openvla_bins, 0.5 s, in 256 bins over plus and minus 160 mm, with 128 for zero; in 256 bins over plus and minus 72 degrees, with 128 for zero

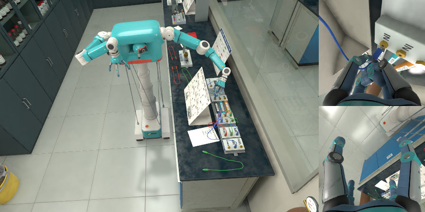R -301 -278 1545, 8 66 74, 100 -8 -4, 126, tips 0 -73 123, 72 0 123, 0 72 123, -72 0 123. L 485 -97 1768, -39 92 10, 40 8 91, 0, tips 0 -18 96, 6 0 122, 0 17 68, -10 0 124. Base. Camera 2226, -8 -66 -74

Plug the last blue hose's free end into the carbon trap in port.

128 128 128 128 128 128 255 128 128 128 128 128 128 128 128 128 128 128 128 129 131 131 128 128 128 0 128 128 128 128 128 128 128 128 128 128 128 128 128 128 128
